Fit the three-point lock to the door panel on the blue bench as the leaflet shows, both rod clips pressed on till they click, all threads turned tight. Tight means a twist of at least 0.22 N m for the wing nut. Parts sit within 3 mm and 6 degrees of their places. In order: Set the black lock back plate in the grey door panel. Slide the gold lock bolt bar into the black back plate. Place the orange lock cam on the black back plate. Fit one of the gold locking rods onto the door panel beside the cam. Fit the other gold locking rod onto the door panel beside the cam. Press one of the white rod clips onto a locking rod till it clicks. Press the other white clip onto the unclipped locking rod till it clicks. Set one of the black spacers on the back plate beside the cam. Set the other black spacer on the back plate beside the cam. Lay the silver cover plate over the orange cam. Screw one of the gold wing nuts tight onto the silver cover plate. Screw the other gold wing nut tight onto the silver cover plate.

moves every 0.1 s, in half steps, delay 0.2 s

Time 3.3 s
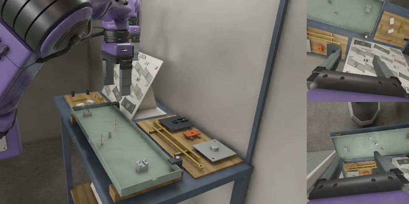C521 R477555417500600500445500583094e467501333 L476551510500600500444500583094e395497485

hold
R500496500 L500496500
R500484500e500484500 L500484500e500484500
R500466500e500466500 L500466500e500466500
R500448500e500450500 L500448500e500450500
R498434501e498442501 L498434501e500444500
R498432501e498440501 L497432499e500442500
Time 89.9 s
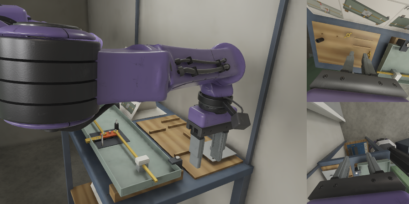C521 R534580370500600500413500451051e477516309 L429597545500600500549500413026e348523541

L430520640
L445528612
L460528581
L476520548
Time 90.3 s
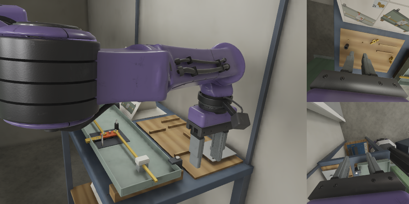C521 R534580370500600500413500451051e477516309 L417599569500600500549500413026e341524538

hold
hold
L501500502500500500500
L500500500
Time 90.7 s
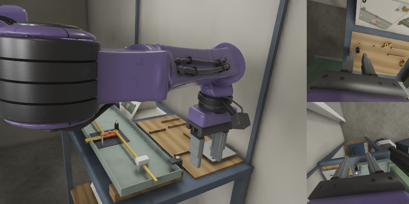C521 R534580370500600500413500451051e477516309 L413602577500600500549500413026e341525538

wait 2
R505500513499496498500 L499512498
R510502530499490496500 L499526498
R523506560498480494500 L499548498
R535514590497472492496 L498564501
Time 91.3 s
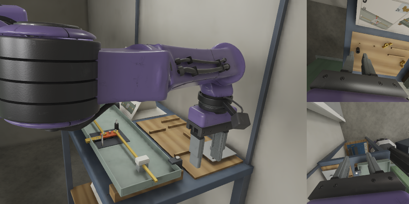C521 R534580370500600500413500450051e478516309 L413602577500600500549500413026e341525538

R544526616495464491500 L498564501e516510505
R548540634495458491495 L498552501e512510504
R548550642494456489500 L498532501e507508502
R549556644496454489497 L499516498e504504501
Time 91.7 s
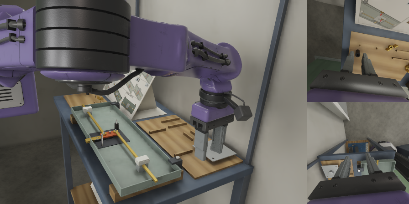C521 R539582381504600498420502440047e486507319 L413611576500600500549500413026e344525539

R549560644496454489500 Le500502500
R549560644494454489500 L499502498500500500474
R552558645494454489500
R552554645492454490500
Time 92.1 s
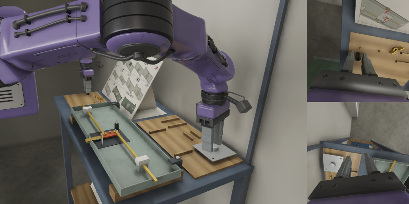C521 R547590403509599496437503422041e497504341 L412615576500600500549500413026e345526540

R550544639492456490500
R545534631492458490500 L500500500
R536520606495466491500
R526510576496476493500 L500498500
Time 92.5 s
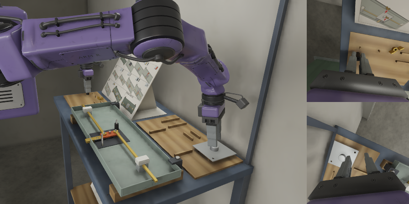C521 R555599425515599494458501409041e502510366 L412615576500600500549500413014e345526540

R517502545 L500484500
R509500520 L501462497
L503426490
L507398478
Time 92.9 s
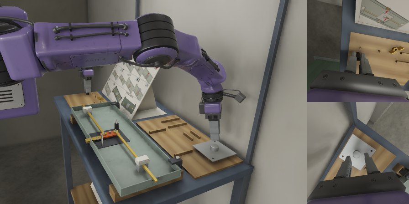C521 R559601440519598494472499404041e501516381 L412614576500600500549500413014e344526539

L519392449
L529406416
L542436382
R502500499 L551464358
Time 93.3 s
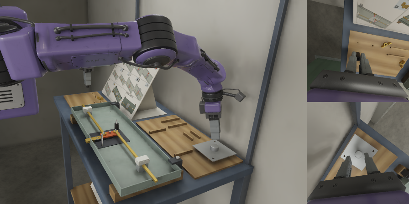C521 R560601441520598494473500404041e501517382 L414601573500600500549500413014e340526538

L556484341
L558494335
L556498331
L556500331
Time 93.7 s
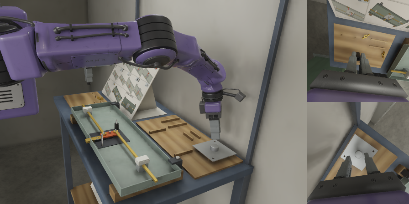C521 R560601441520598494473500404041e501517382 L421593554500600501549501413014e340525537

L556500329e581488527
Re500500500 L556500329e599490525
L554500329e617492521
L553500328
